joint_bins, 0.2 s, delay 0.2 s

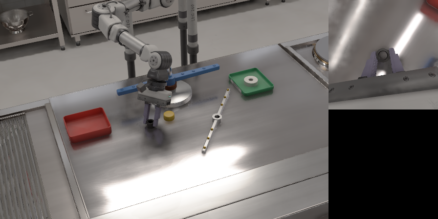R joints 51 96 -96 88 -108 76 74, 882 -130 20, 36 -24 -90, -55 -84 0, 28. Torso joints 638. Camera 2325 -223 1152, -80 8 -60, 13 99 -4

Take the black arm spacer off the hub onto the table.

128 128 128 128 128 128 128 102 128
